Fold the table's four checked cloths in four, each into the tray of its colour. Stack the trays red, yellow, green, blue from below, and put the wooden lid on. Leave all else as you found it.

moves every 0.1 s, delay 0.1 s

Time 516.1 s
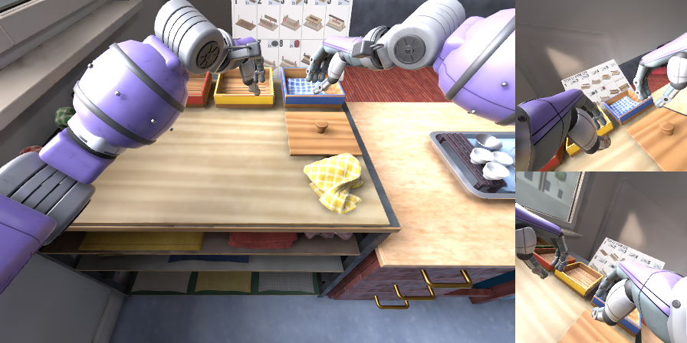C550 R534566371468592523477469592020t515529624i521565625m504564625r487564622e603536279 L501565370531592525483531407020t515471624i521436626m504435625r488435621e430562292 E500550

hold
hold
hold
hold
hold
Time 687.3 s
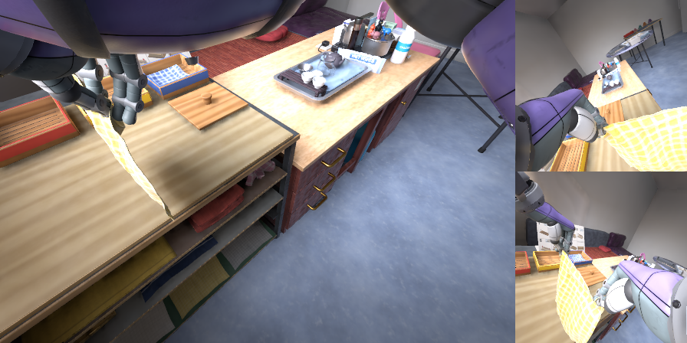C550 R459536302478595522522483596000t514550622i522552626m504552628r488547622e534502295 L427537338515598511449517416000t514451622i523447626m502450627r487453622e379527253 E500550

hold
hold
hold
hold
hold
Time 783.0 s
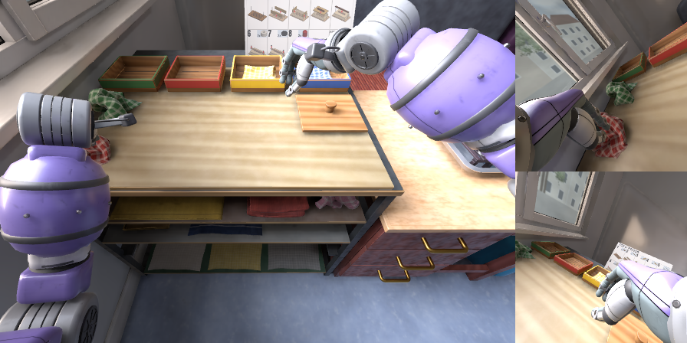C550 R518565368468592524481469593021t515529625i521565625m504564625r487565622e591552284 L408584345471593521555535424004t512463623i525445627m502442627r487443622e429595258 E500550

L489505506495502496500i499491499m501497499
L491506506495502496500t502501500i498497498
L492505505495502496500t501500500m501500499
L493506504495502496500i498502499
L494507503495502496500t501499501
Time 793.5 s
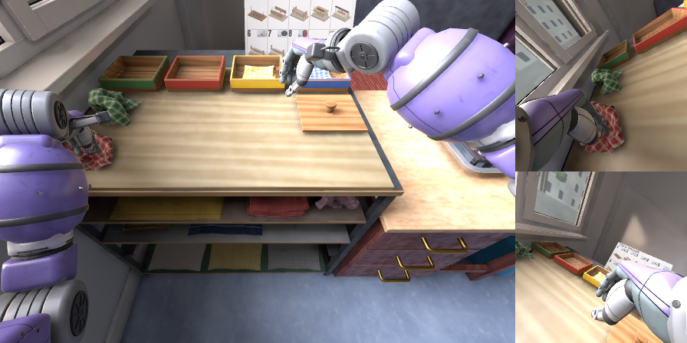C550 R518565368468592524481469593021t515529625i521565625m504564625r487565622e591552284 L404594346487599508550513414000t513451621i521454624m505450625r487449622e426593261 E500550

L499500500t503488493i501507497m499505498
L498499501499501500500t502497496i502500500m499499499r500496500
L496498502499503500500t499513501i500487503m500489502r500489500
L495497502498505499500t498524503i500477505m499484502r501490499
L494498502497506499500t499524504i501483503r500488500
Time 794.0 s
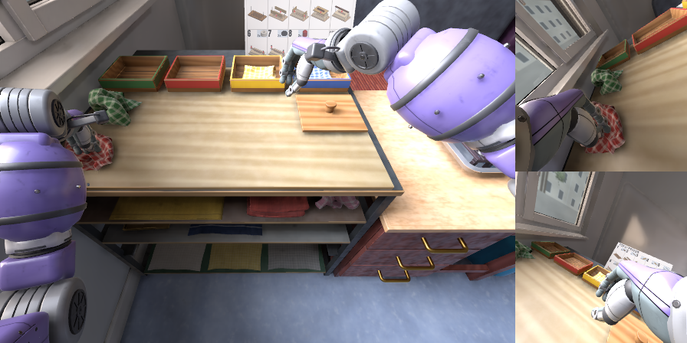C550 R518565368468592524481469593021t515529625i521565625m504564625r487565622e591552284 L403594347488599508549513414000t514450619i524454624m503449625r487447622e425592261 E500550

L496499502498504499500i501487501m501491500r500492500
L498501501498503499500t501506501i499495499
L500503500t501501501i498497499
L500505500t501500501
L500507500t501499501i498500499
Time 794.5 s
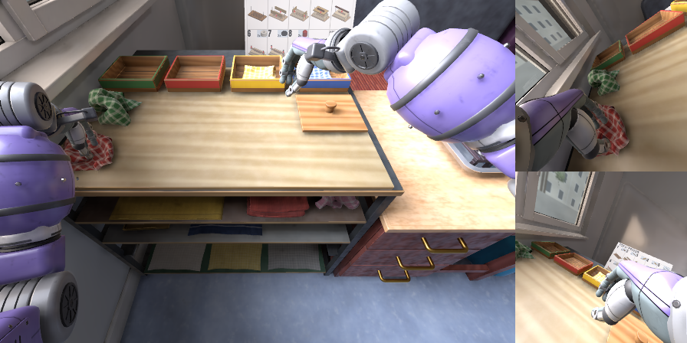C550 R518565368468592524481469593021t515529625i521565625m504564625r487565622e591552284 L401593347490599505542509410027t513475623i524432627m503432626r487433622e423590262 E500550

L500508500
L500508500m500501499
L500507500t501499501i499501500m501501499
hold
hold
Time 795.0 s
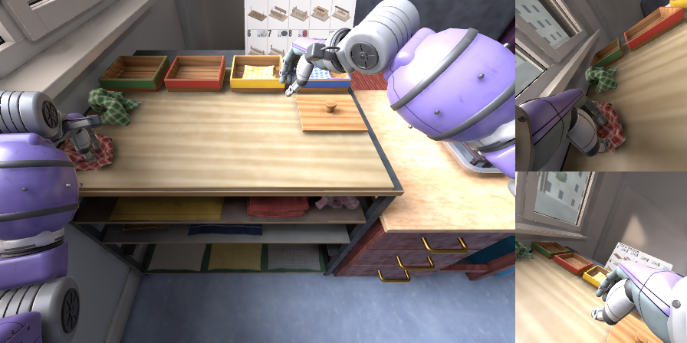C550 R518565368468592524481469593021t515529625i521565625m504564625r487565622e591552284 L401597347490599505542508410026t514474624i522432626m504433625r487433622e423592261 E500550

L500500500t501500500
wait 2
L500502500
L500504500
L500505500
L500505500
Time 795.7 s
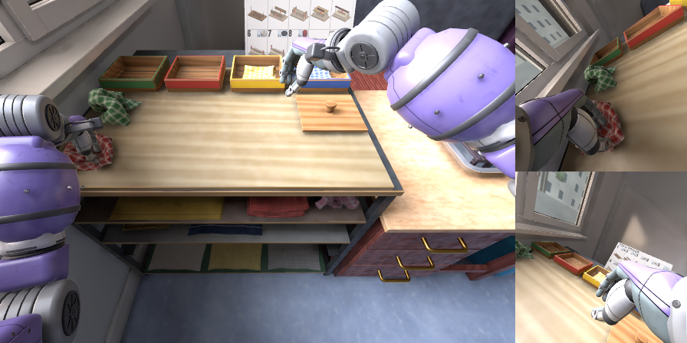C550 R518565368468592524481469593021t515529625i521565625m504564625r487565622e591552284 L401599347490599505542509410025t515473624i521433626m504433625r487433622e424592260 E500550

L500505500
L500505500
L500505500
L500506500
L500506500
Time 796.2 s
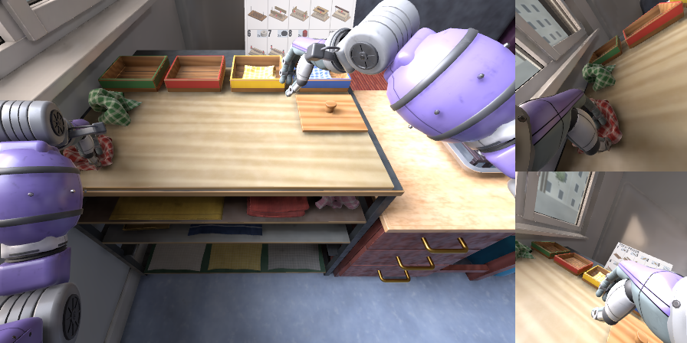C550 R518565368468592524481469593021t515529625i521565625m504564625r487565622e591552284 L401601347490599505542509410025t515473624i521433626m504433625r487433622e424593259 E500550

L500505499
L501505500501499500500
L501505500
L500500500500500500500
hold
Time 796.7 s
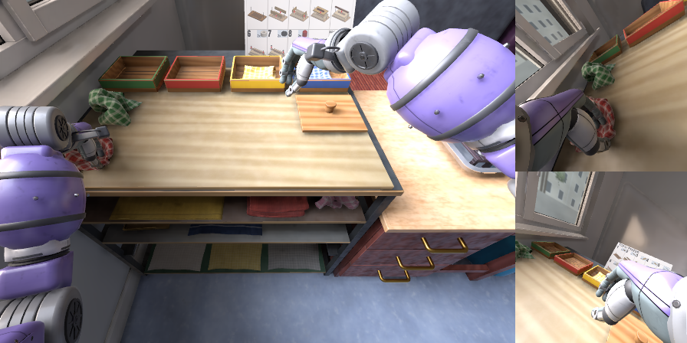C550 R518565368468592524481469593021t515529625i521565625m504564625r487565622e591552284 L401603347490599506543510410024t514473624i521433626m504433625r487433622e424594258 E500550

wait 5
L500501500
L500502500
hold
L500503500
hold
hold
L500503501499500499500
L500504501498500499500t501501501
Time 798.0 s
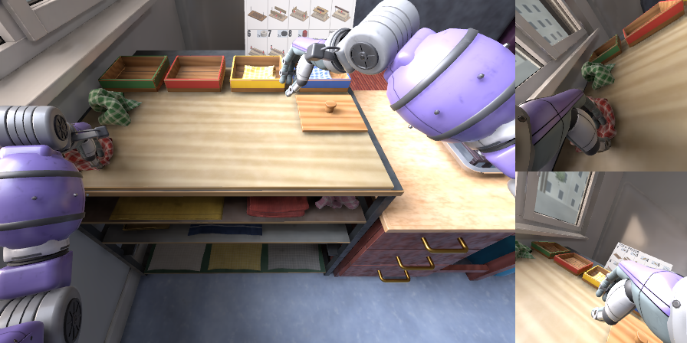C550 R518565368468592524481469593021t515529625i521565625m504564625r487565622e591552284 L401603347490599505543509410024t515473624i521433626m504433625r487433622e424593258 E500550

L499504501497500499500
hold
L500504500499500499500t501496500i500505500m500504500r500505500
Lt501487497i500508498m500503499r500507500
Lt503473490i499516494m500508497
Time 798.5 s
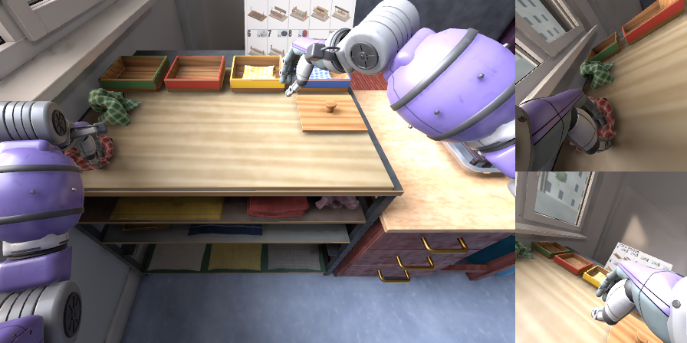C550 R518565368468592524481469593021t515529625i521565625m504564625r487565622e591552284 L401603347492600502543505410022t514472625i521435626m504435625r487435622e424592260 E500550

Lt504466485i499519492m500510496r500505500
L499503500t505469484i499518492m500510496
hold
L500503500t505474485i499518492m500506498r500502500
Lt505473485i499520492m500507498r500502500
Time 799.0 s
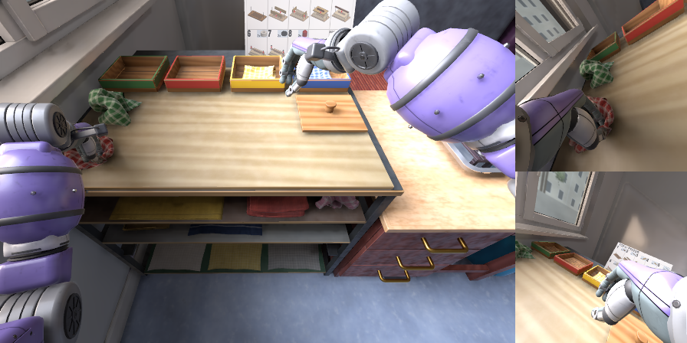C550 R518565368468592524481469593021t515529625i521565625m504564625r487565622e591552284 L401603348492600502543506410000t515455620i521442623m504442623r487441622e424593260 E500550

L500504500t505473484i499521491m501508497r500503500
Lt505472484i499522491m501509497
Lr500503500
L499505499t505471483i499523490
L499505499m500509496
Li500524489r500501500
Lt505470482m500510496
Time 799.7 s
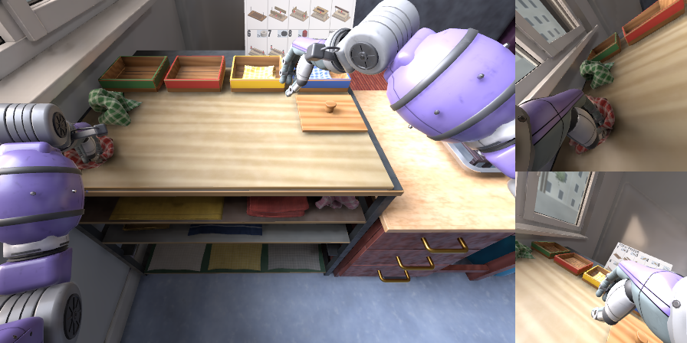C550 R518565368468592524481469593021t515529625i521565625m504564625r487565622e591552284 L401603348491600503543507410000t515455621i521442624m504444624r487446622e424593260 E500550

Lr500501500
hold
L500504499t506469482i499524489r500501500
L500501499
L500498500
L500493500i498525488m502510495r500501500
L500488500
L500485500501500501500t506471482i497526488r500501500
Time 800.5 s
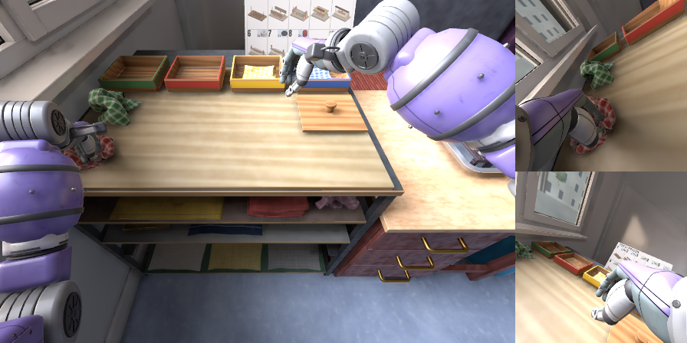C550 R518565368468592524481469593021t515529625i521565625m504564625r487565622e591552284 L401603347492600502543506410000t515453620i522442625m503445624r487447622e424592260 E500550

L501486500502500501500
L502486499504501501500
L503487499506502501500
L505488499506502502500m500510495
L507488499506502502500r500501500
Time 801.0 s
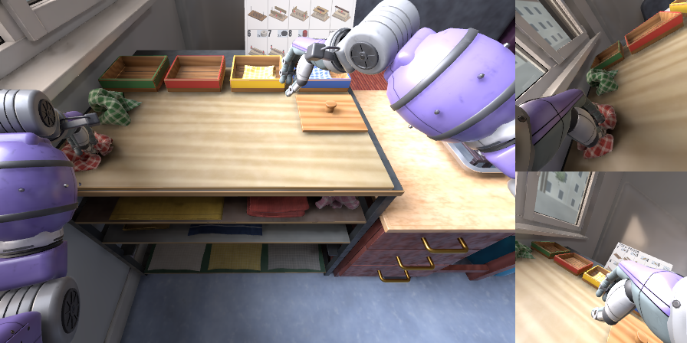C550 R518565368468592524481469593021t515529625i521565625m504564625r487565622e591552284 L402595347490599506542510410000t515453620i522442626m505445624r487448622e423592261 E500550

L508488499506501502500i497526487
L508489499506501501500
L507492499505501501500
L505495499503501501500
L502497500
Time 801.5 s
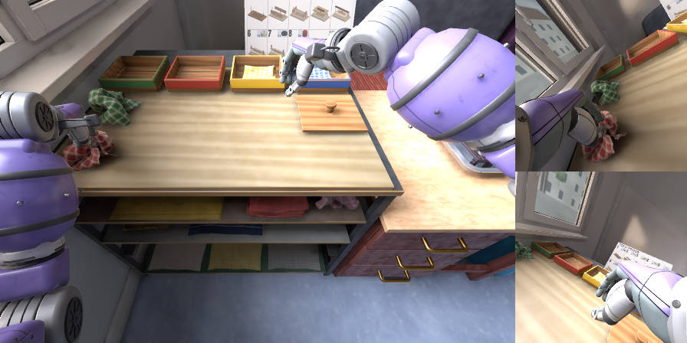C550 R518565368468592524481469593021t515529625i521565625m504564625r487565622e591552284 L405589347488598518539521410000t515453620i522442626m505445624r487449622e425594258 E500550

hold
hold
hold
L502494500502501500500
L505487500503502500500
L508480500504503500500
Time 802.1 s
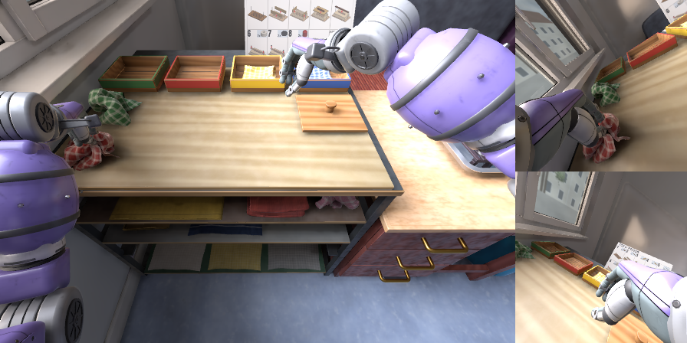C550 R518565368468592524481469593021t515529625i521565625m504564625r487565622e591552284 L406587347487597520538524411000t515453620i522442626m505445624r487449622e425594258 E500550

L510475500504504501500
L511472500505505501500
L512473501505505500500
L513473501505505500500
L515475500505505500500
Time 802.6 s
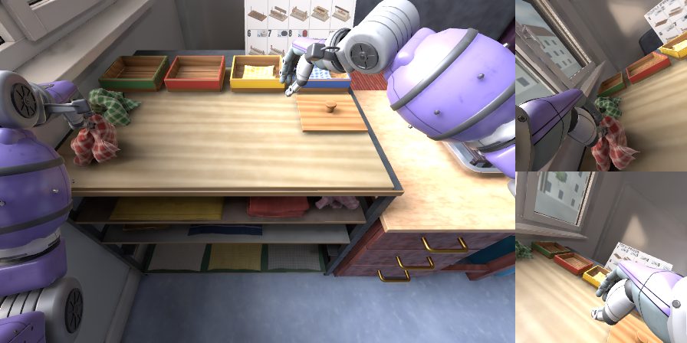C550 R518565368468592524481469593021t515529625i521565625m504564625r487565622e591552284 L411575348488595529531531410000t515452620i522442626m505445624r487449622e424591262 E500550

L515475500505505500500
L516476500504505500500
L517477500503505500500
L518477500503506501500
L519477501502506501500
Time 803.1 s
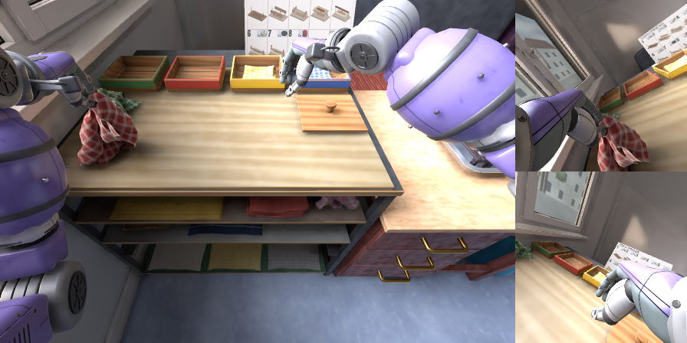C550 R518565368468592524481469593021t515529625i521565625m504564625r487565622e591552284 L419562348491593537524538411000t515452620i522442626m505445624r487449622e425588267 E500550

L520479501502505500500
L521479500502505500500
L522480500502506500500
L523480500502506500500
L524482500501505500500
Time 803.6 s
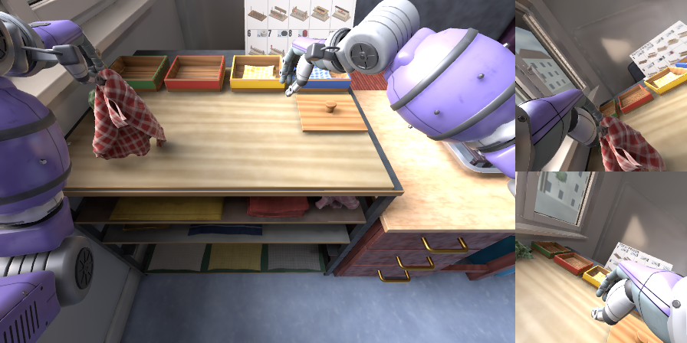C550 R518565368469592524481469593021t515529625i521565625m504564625r487565622e591552284 L430551348494591541514542410000t515452620i523442626m505445624r487449622e427583274 E500550

L524482500501505500500
L524483500502506500500
L524485500502506500500
L525485500501505500500
L525486500500505500500
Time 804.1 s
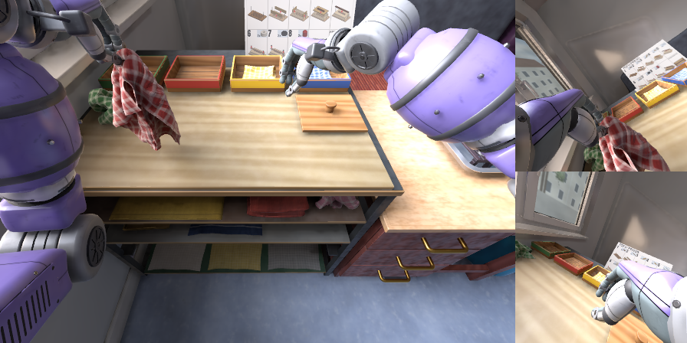C550 R518565368469592524481469593021t515529625i521565625m504564625r487565622e591552284 L441543348497590544506544410000t515452620i523442626m505445624r487449622e432578281 E500550

L526486500500506500500
L527487500500506500500e506487511
L527487499500506500500e501486510
L526488499500506500500e503487509
L527489500500506500500e503487509
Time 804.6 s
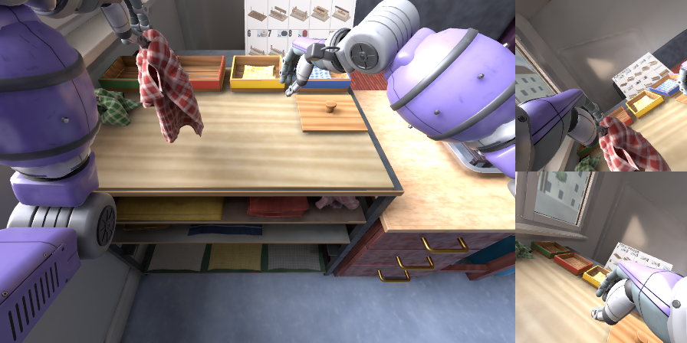C550 R518565368468592524481469593021t515529625i521565625m504564625r487565622e591552284 L457535348502590544496544410000t515452620i523442626m505445624r487449622e435572287 E500550

L528490500500505499500e501486509
L528491499500505499500e503488508
L522493499500505500500e501490506
L517495500500504500500e497491504
L509498500e495495502
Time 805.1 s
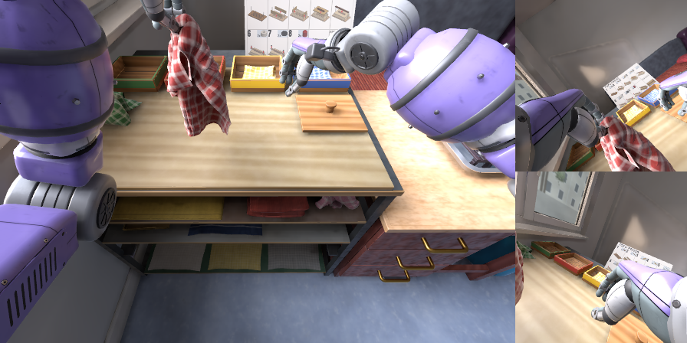C550 R518565368469592524481469593021t515529625i521565625m504564625r487565622e591552284 L469530347506590544489544411000t515452620i523442626m505445624r487449622e437565291 E500550

hold
hold
hold
hold
hold
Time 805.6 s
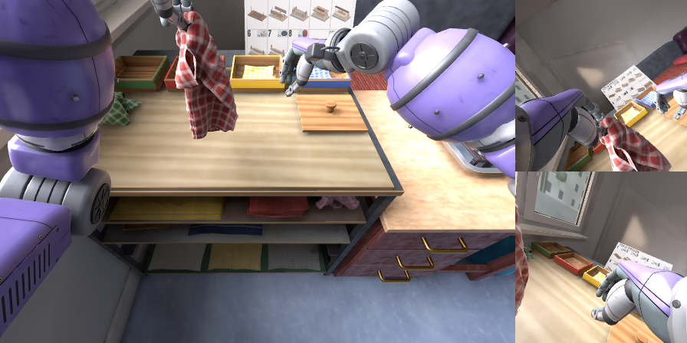C550 R518565368468592524481469593021t515529625i521565625m504564625r487565622e591552284 L473529347507590544487544411000t515452620i523442626m505444624r487449622e436563292 E500550

hold
hold
hold
hold
hold
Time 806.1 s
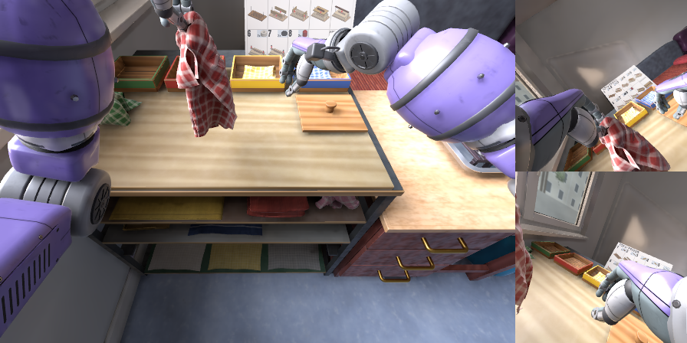C550 R518565368468592524481469593021t515529625i521565625m504564625r487565622e591552284 L473529347507590544487544411000t515452620i523442626m505444624r487449622e436564292 E500550

hold
hold
hold
hold
hold
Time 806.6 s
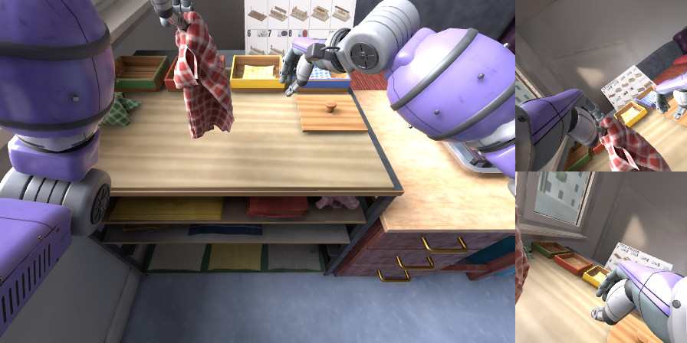C550 R518565368468592524481469593021t515529625i521565625m504564625r487565622e591552284 L473529347507590544487544411000t515452620i523442626m505444624r487449622e436564292 E500550

hold
hold
hold
hold
hold
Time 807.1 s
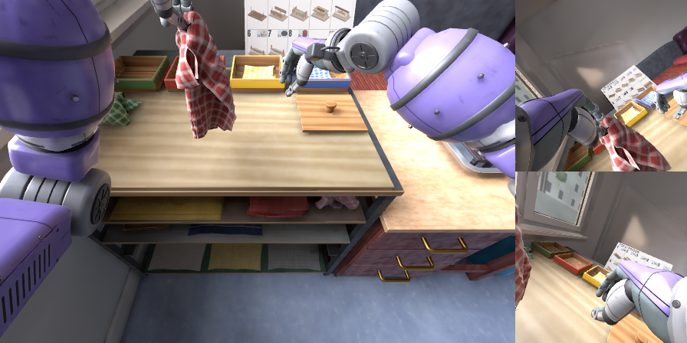C550 R518565368468592524481469593021t515529625i521565625m504564625r487565622e591552284 L473529347507590544487544411000t515452620i523442626m505444624r487449622e436564292 E500550

hold
hold
hold
hold
hold
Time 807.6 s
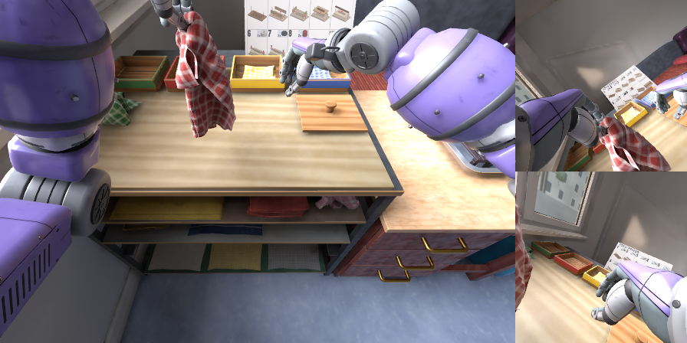C550 R518565368468592524481469593021t515529625i521565625m504564625r487565622e591552284 L473529347507590544487544411000t515452620i523442626m505444624r487449622e436564292 E500550

hold
hold
hold
hold
hold
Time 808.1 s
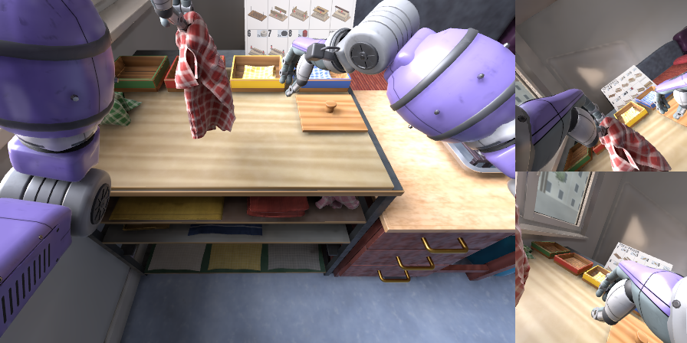C550 R518565368468592524481469593021t515529625i521565625m504564625r487565622e591552284 L473529347507590544487544411000t515452620i523442626m505444624r487449622e436564292 E500550

hold
hold
hold
hold
hold
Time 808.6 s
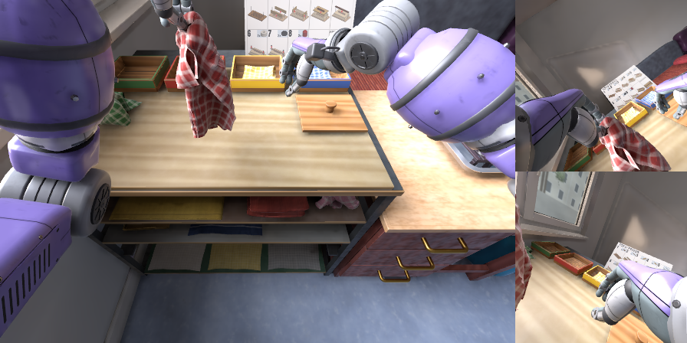C550 R518565368468592524481469593021t515529625i521565625m504564625r487565622e591552284 L473529347507590544487544411000t515452620i523442626m505444624r487449622e436564292 E500550

hold
hold
hold
hold
hold
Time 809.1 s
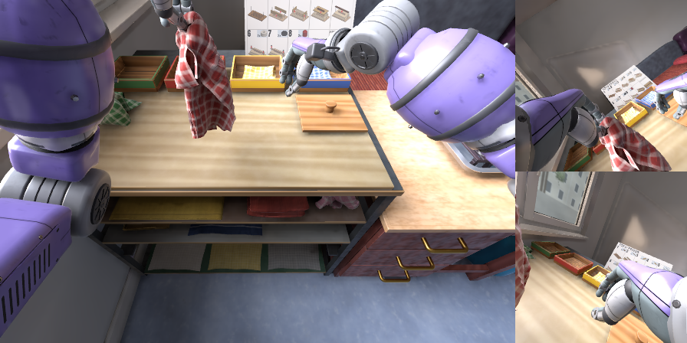C550 R518565368468592524481469593021t515529625i521565625m504564625r487565622e591552284 L473529347507590544487544411000t515452620i523442626m505444624r487449622e436564292 E500550

hold
hold
hold
hold
R500501497499502503500t500499500i500501500m500501500r500501500
